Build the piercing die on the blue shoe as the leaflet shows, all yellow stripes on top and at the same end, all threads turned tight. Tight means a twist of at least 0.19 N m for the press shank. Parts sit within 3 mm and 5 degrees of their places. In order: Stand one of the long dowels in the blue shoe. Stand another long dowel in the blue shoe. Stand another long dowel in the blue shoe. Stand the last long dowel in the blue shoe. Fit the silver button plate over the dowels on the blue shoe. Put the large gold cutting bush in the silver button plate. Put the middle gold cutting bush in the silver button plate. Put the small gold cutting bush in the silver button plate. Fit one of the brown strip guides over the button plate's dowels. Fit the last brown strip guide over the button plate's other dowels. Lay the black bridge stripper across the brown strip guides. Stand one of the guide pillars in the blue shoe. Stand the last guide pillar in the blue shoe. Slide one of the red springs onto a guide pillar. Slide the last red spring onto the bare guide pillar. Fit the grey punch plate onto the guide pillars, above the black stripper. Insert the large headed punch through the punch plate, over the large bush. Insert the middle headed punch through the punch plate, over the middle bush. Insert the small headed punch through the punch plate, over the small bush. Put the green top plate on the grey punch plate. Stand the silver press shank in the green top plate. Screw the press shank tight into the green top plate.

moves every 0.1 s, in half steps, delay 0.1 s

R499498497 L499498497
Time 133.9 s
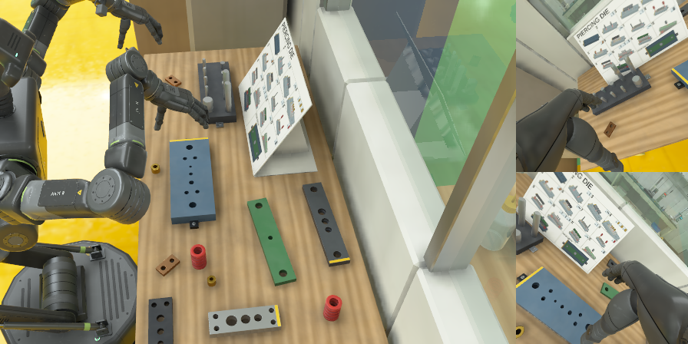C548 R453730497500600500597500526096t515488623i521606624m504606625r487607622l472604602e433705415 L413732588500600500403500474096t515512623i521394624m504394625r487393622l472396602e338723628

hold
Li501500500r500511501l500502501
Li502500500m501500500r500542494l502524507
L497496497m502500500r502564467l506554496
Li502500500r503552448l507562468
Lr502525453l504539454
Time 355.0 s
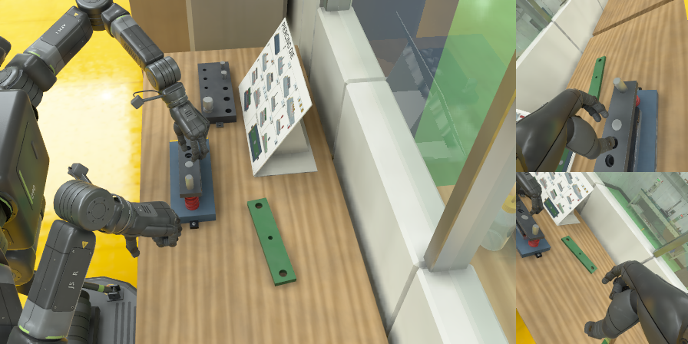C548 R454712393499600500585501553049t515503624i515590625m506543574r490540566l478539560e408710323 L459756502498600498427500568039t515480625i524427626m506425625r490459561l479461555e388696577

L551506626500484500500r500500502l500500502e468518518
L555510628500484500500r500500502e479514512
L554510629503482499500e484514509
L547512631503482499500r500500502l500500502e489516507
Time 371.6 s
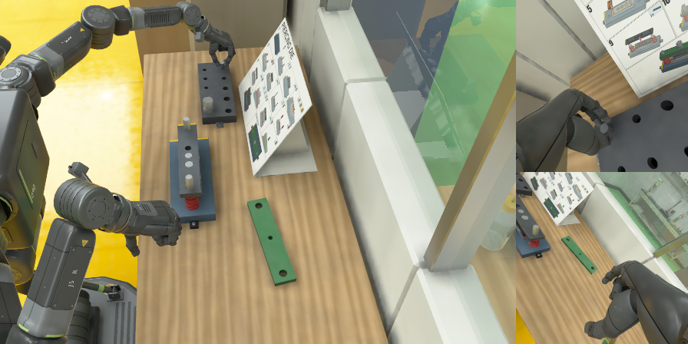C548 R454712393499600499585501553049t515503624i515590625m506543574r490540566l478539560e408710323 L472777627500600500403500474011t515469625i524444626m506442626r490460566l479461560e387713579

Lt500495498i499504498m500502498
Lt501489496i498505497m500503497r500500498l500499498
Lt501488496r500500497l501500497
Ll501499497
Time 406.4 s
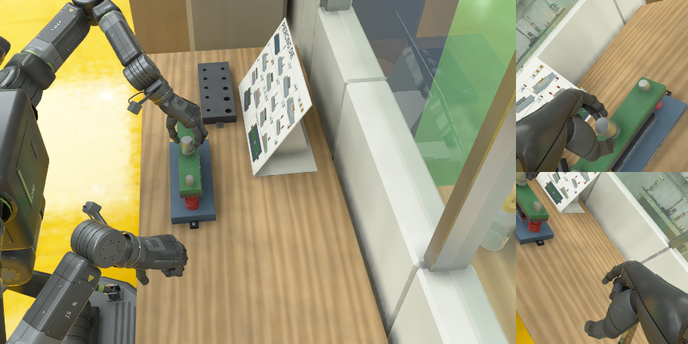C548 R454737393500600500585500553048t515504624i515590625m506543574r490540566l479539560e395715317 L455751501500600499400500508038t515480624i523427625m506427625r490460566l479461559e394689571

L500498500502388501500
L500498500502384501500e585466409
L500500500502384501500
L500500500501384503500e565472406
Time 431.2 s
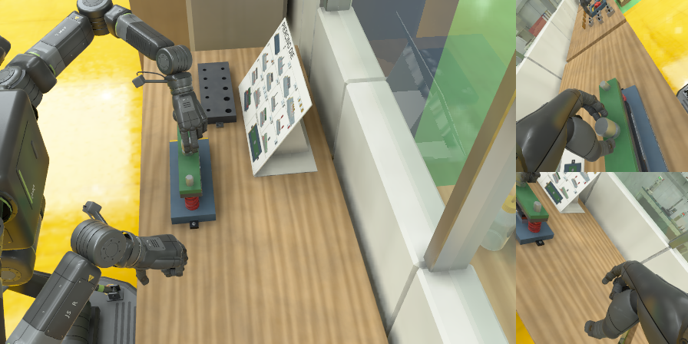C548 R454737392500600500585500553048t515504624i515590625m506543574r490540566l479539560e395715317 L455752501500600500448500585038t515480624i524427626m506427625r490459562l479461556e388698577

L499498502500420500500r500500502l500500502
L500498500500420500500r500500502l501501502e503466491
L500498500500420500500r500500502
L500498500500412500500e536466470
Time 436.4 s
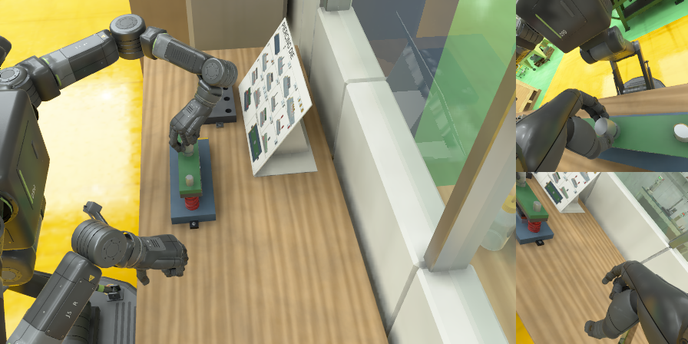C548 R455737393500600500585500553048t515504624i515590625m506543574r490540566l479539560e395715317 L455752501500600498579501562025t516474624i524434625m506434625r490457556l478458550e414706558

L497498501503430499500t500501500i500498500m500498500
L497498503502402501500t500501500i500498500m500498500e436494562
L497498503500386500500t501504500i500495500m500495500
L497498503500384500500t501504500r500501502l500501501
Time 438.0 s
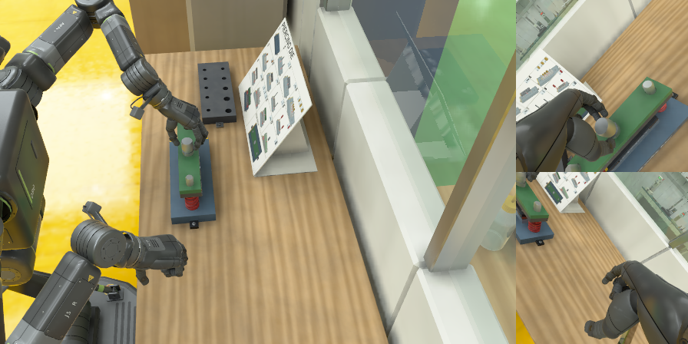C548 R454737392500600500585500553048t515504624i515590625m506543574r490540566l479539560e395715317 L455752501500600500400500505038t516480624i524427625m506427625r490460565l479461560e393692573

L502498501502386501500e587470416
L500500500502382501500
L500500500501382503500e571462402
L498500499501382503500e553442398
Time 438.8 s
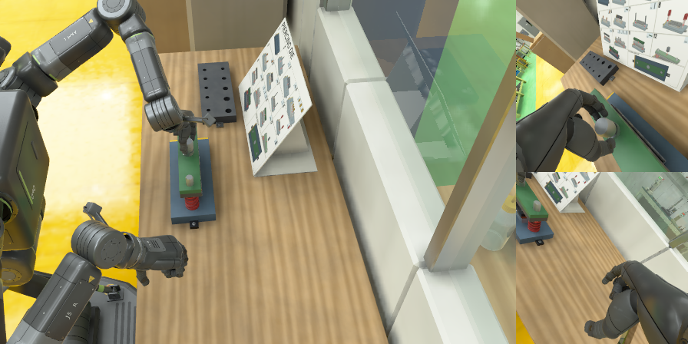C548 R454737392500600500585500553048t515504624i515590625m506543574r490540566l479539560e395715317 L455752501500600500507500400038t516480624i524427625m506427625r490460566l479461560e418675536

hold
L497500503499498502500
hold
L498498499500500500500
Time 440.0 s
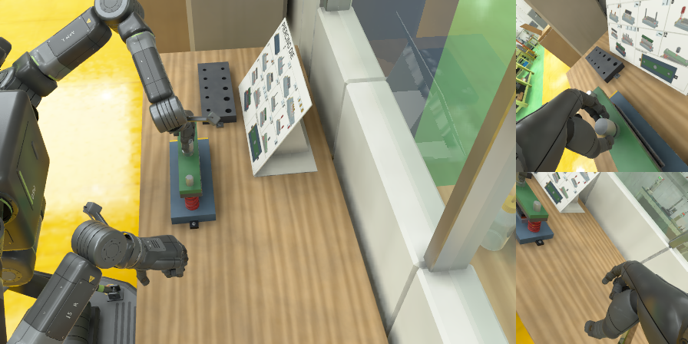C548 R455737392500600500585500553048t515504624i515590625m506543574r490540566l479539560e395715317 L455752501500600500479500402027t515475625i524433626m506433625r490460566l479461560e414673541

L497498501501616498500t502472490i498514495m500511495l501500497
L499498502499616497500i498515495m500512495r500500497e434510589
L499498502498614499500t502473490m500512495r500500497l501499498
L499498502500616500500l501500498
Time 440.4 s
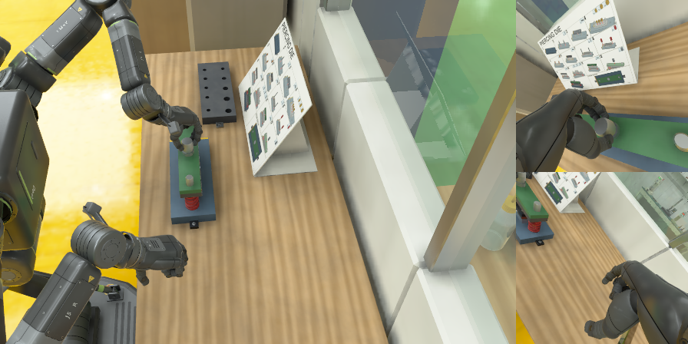C548 R454737392500600500585500553048t515504624i515590625m506543574r490540566l479539560e395715317 L455752501500600500415500448024t515472624i524434625m506433625r490460563l479461557e402675558

L499498502500614500500r500500497l500500498e421538585
L499498502499602497500r500500497l500500498
L499498502498590499500
L500498500500582500500r500499497l500499498
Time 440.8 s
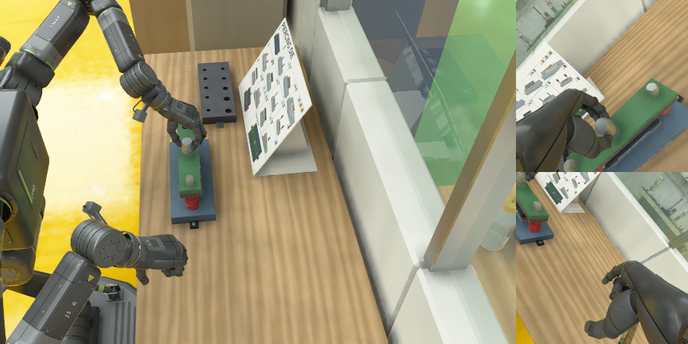C548 R454737393500600500585500553048t515504624i515590625m506543574r490540566l479539560e395715317 L455752501500600500402500521023t515472624i524434625m506433625r490460559l479460554e389682572

L500498500500576500500
L500498500498574499500e493544519
L500498500498574499500r500499499l500499498e507566517
L500498500499580497500e516580514
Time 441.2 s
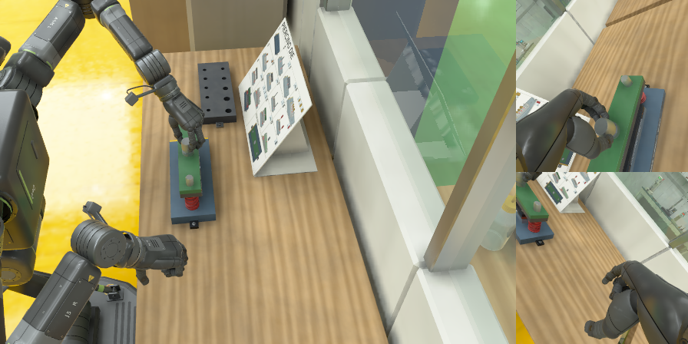C548 R454737393500600500585500553048t515504624i515590625m506543574r490540566l479539560e395715317 L455752501499600500427500568023t516472624i524434625m506434624r490459557l479459552e387691576

L500498500501584498500e531580502
Re502506501 L499498497500578500500t497473490i498516495m500510496r499499499e537566492
L497498497500562500500
L498498499500478500500t492474491r499499499e487478502
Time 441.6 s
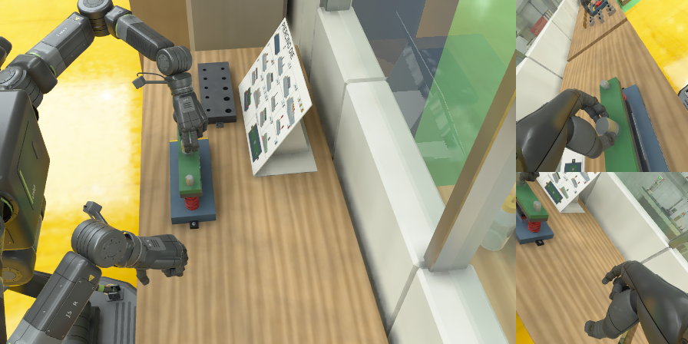C548 R455737393500600500585500553048t515504624i515590625m506543574r490540566l479539560e395716317 L456752502500600500471500596022t523472624i524433625m506436624r490458556l478458551e393704575

hold
Lt491473490
hold
hold
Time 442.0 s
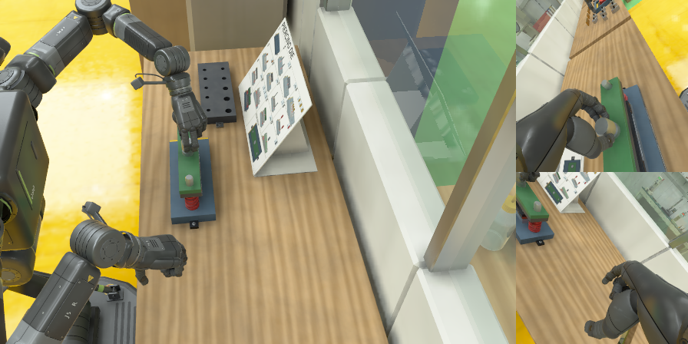C548 R454737392500600500585500553048t515504624i515590625m506543574r490540566l479539560e395716317 L455752501500600500457500590023t517472624i524434625m506434624r490458556l478458551e390699576

Lt497485496i499508498m500506498
Lt500499500i500501500m500501500
Lt500501500i500499500m500499500
Lt500501500i500498500m500498500
Lt499501500i500498500m500497500
Lt499502500i500497500m500497500
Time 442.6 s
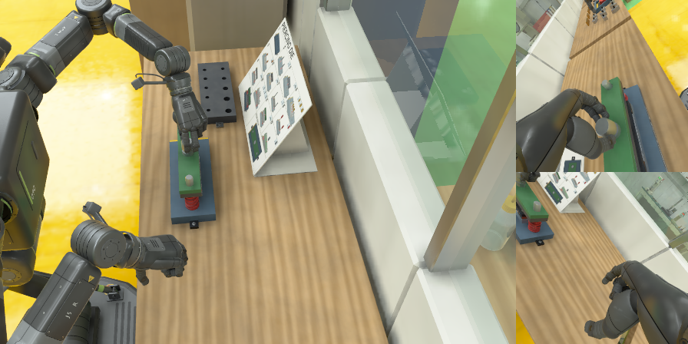C548 R454737392500600500585500553048t515504624i515590625m506543574r490540566l479539560e395716317 L455752502500600500457500590029t518476624i525431626m506432625r490458556l478458551e390699576

Lt498505500i499495500m500495500r500502502l500501501
Lt497505500i499496500r500502506l501502506
Lt498503500r500500505l500501504
Lr500500504l500501503
Lt499499500r500500502l500500502
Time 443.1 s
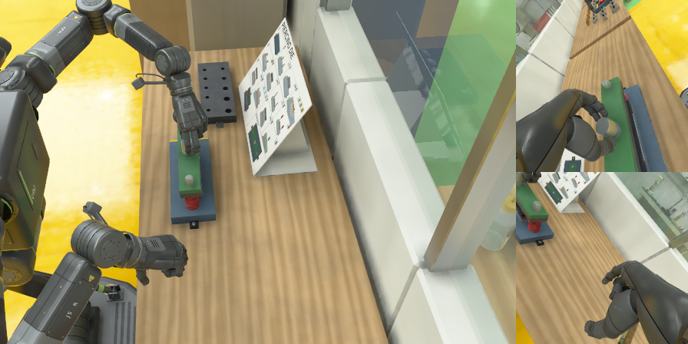C548 R454737392500600500585500553048t515504624i515590625m506543574r490540566l479539560e395716317 L455752501500600500458500591038t516480624i524427626m506427625r490459561l478460555e390699576

Lr500500502
Lr500500502
Lr500500502l501500502
Lr500500502
Lr500500502
Ll500500501
Lr500501501
L500498500
Ll501500501
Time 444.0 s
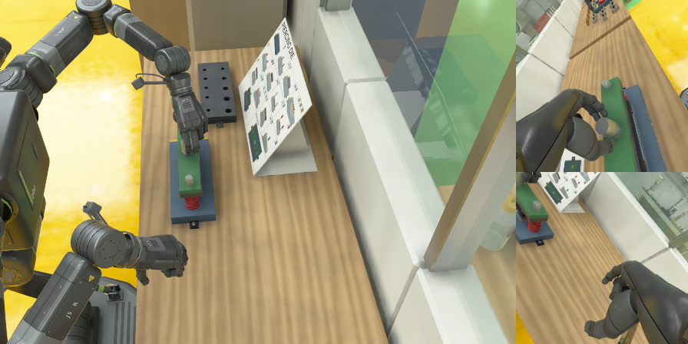C548 R454737392500600500585500553048t515504624i515590625m506543574r490540566l479539560e395716317 L456752501500600500458500591037t515479624i524427626m506427625r490460566l479461560e390699576

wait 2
L498500499t500495500i500506500m501504501
L496500499
Lt500495500i500506500m500504500
Lt500500499i500506500m500506500
L498498499t500501500i500506500m500506500
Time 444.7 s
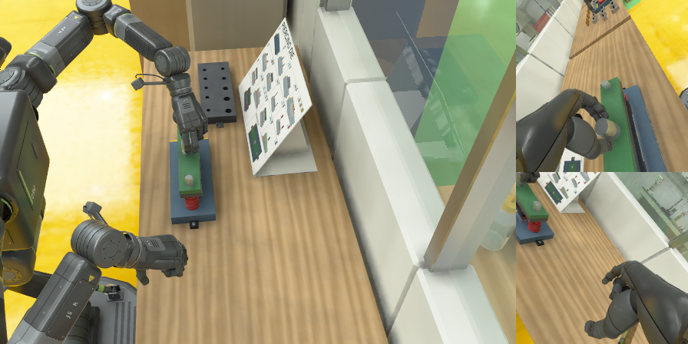C548 R454737393500600500585500553048t515504624i515590625m506543574r490540566l479539560e395716317 L455752501500600500458500591029t515476625i524433626m506431625r490460566l479461560e390699576

Li500501500
L497498501t501490498i499505498m500503498
L497498503500502500500t503472492i498512496m499509495r500499498l500500498
L497498503500506500500t505459482i497520492m499517491r500500497
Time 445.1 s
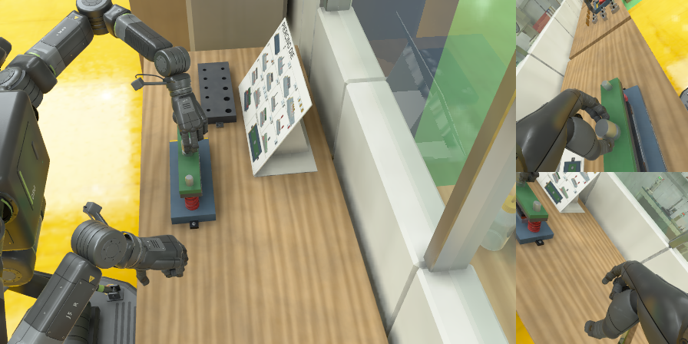C548 R455737392500600500585500553048t515504624i515590625m506543574r490540566l479539560e395716317 L455752501500600500458500591026t514476624i524435626m507434625r490460566l479461560e390699576

L499498502500510500500t506457480i497522491m499520490l500500497
L500498500500518500500i496524490m499521490r500500497
L498496499500524500500i496524491r500500497l501499498
L498496499500528500500l501499498
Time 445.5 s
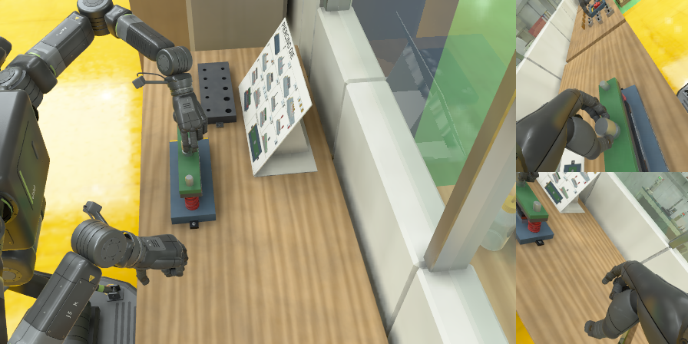C548 R454737393500600500585500553048t515504624i515590625m506543574r490540566l479539560e395716317 L455752501500600500466500594023t516473624i523435625m505436625r490460562l479460557e392701575

L498498499500528500500t504459480m501519491r500500497l501499498
L498498499500528500500
L496498499500528500500t500459480i496525490r500499497l500500498
L494498498500522500500
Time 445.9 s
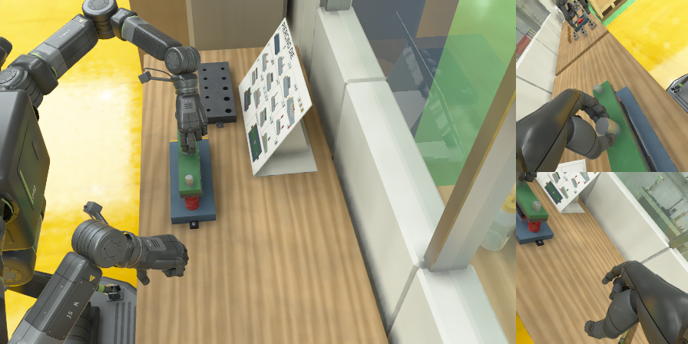C548 R455737393500600500585500553048t515504624i515590625m506543574r490540566l479539560e395716317 L456752501500600500485500599022t521473624i524434626m506436625r490460560l479459554e395702574

L494498500500514500500t496459481r500499498l500500498
L494498500500510500500
L496498501500510500500
L496498501500512500500t494459480r500499499l500499499
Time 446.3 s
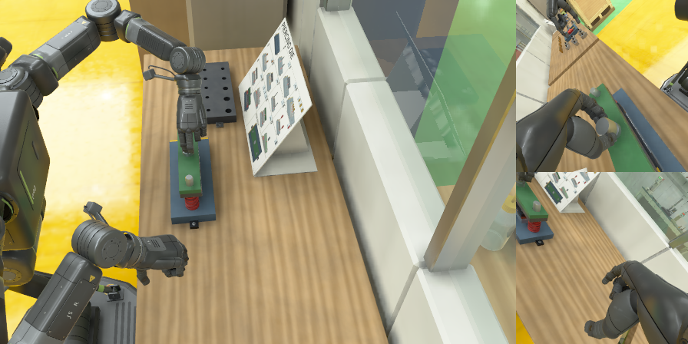C548 R455737392500600500585500553048t515504624i515590625m506543574r490540566l479539560e395716317 L456752501501600500494500600022t522473624i520434626m506437625r490459557l479459552e397703573

L497498501500498500500
Lt492459480
Lt491459480m500517492r499499499
hold
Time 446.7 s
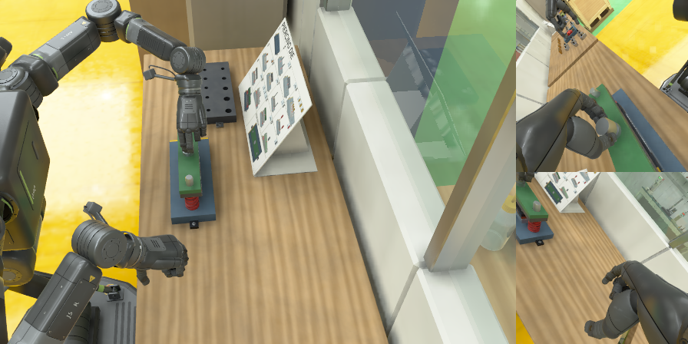C548 R455737392500600500585500553048t515504624i515590625m506543574r490540566l479539560e395716317 L456752501501600500494500600022t521473624i520434626m506437625r490458557l478458551e396703573

hold
Lt496472490i501519494m500512495
Lt498493498i501504499m500503499
Lt500501500i499499500m500499500
Lt499501500i499499500m500498500
Lt499502500i499498500m500498500
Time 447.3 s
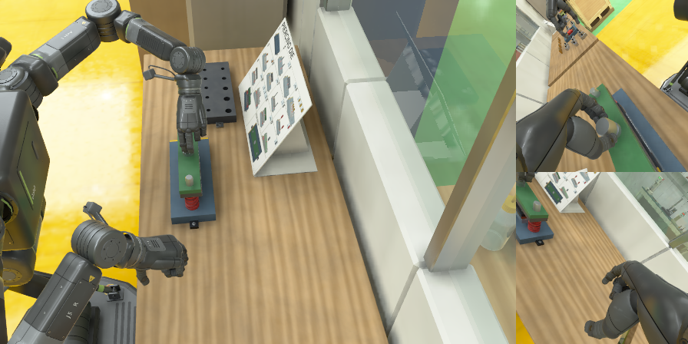C548 R454737392500600500585500553048t515504624i515590625m506543574r490540566l479539560e395716317 L455752501500600500494500600027t522475624i520432626m505435625r489457556l478458551e396703573

Lt499502500i499498500m500498500
Lt498506500i500494500m500493500r500500502l500501501
Lt496510500i502489500m501486500r501503503l500500503
Lt495508500i503492499m501489500r501502506l500501504
Li503496499r500501503
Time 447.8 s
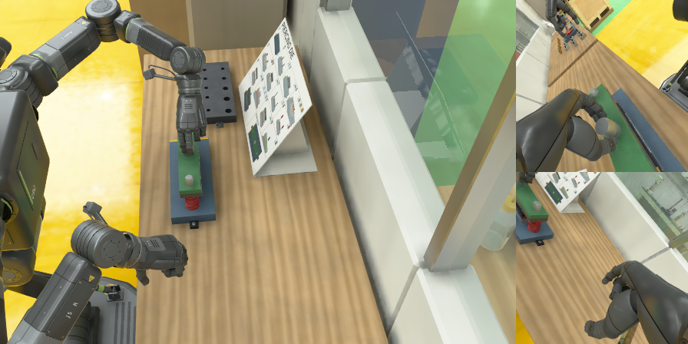C548 R454737392500600500585500553048t515504624i515590625m506543574r490540566l479539560e395716317 L455752501500600500494500600043t519483624i521424626m506425625r490459558l478459553e396703573

Lr500500503l501502504
Lt499500500i501500500r500500502
L498490499l501501503
L498470499r500500502
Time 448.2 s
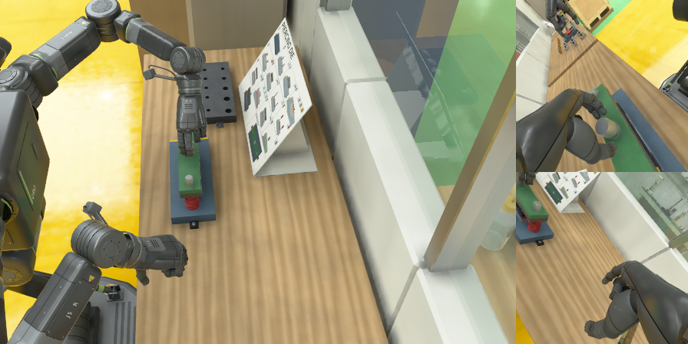C548 R454737392500600500585500553048t515504624i515590625m506543574r490540566l479539560e395716317 L455752501500600500494500600048t516485624i523422625m506421625r490460563l479461557e396703573

L493448508500492500500t499500500r500500502l500500502
L473440533500470500500r500500502
L451442561500446500500r500500502
L429454585500428500500e363496558
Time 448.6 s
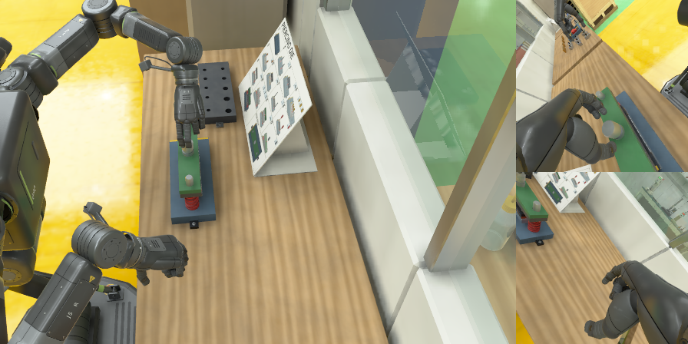C548 R455737392500600500585500553048t515504624i515590625m506543574r490540566l479539560e395716317 L452743505500600500481500598048t515485624i523422625m506421625r490460565l479461560e386700578

L419466597500420500500e346514552
L414472599500416500500
L417474598500416500500
L421478597499418502500
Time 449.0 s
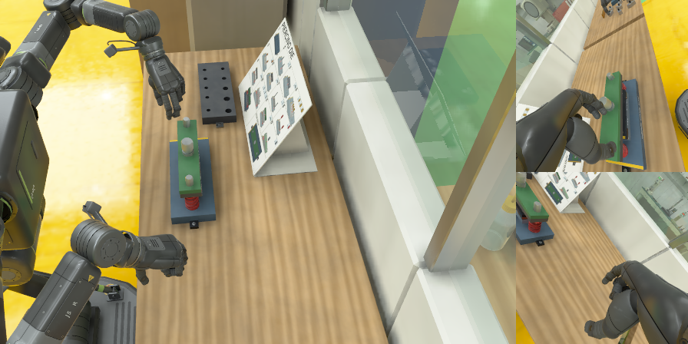C548 R454737393500600500585500553048t515504624i515590625m506543574r490540566l479539560e395716317 L436736525501600500431501572048t515485624i523422625m506421625r490460566l479461560e355706586

L427480591499422502500
L439482576501434503500
L453486560501450503500e445538489
L468490544501464503500e469530491
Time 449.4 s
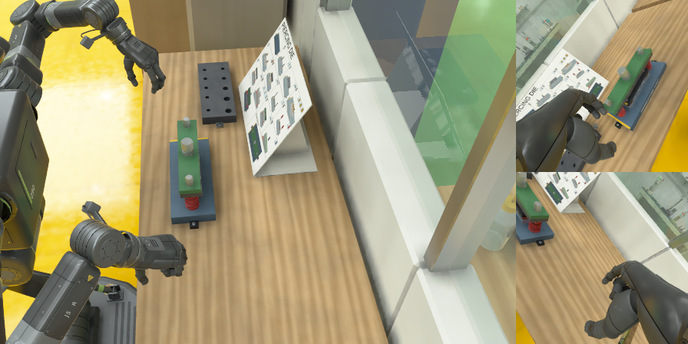C548 R454737393500600500585500553048t515504624i515590625m506543574r490540566l479539560e395716317 L422732542501600500404501529048t515485624i523422625m506421625r490460566l479461560e335716585

L479494531501474503500
L490496516
L498498506501496503500
hold
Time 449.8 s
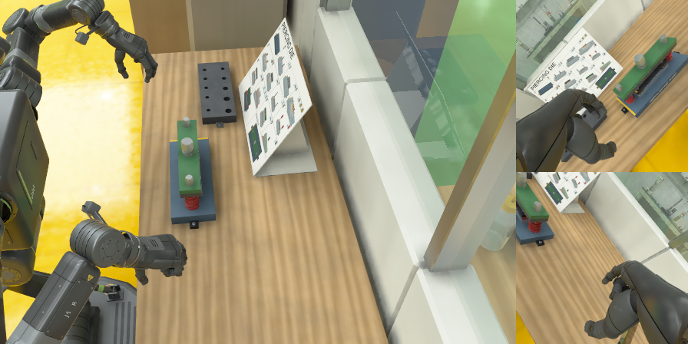C548 R454737393500600500585500553048t515504624i515590625m506543574r490540566l479539560e395716317 L417731547501600500401501514048t515485624i523422625m506421625r490460566l479461560e333719584

hold
hold
hold
L504498499
hold
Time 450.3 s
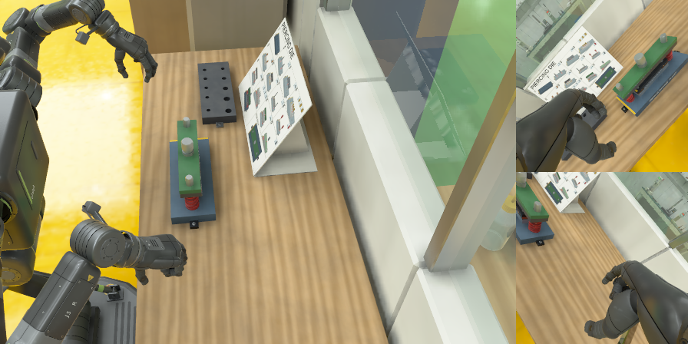C548 R454737393500600500585500553048t515504624i515590625m506543574r490540566l479539560e395716317 L417731547500600500401500514048t515485624i523422625m506421625r490460566l479461560e333719584

L504500499
L503500499
hold
hold
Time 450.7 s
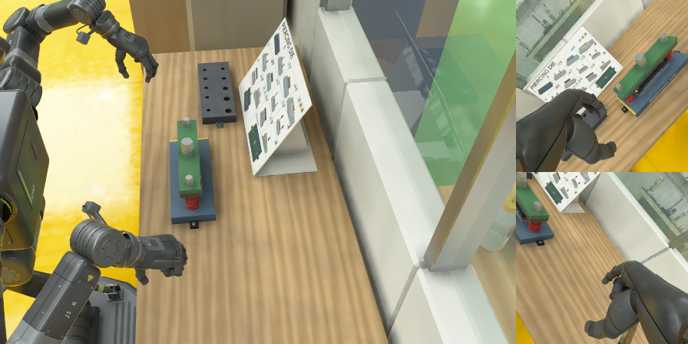C548 R454737393500600500585500553048t515504624i515590625m506543574r490540566l479539560e395716317 L418731547500600500401500514048t515485624i523422625m506421625r490460566l479461560e333718584

hold
hold
hold
hold
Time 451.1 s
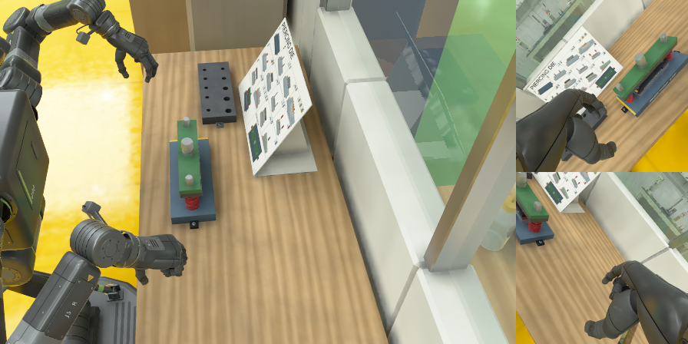C548 R454737393500600500585500553048t515504624i515590625m506543574r490540566l479539560e395716317 L418731547500600500401500514048t515485624i523422625m506421625r490460566l479461560e333718584

done
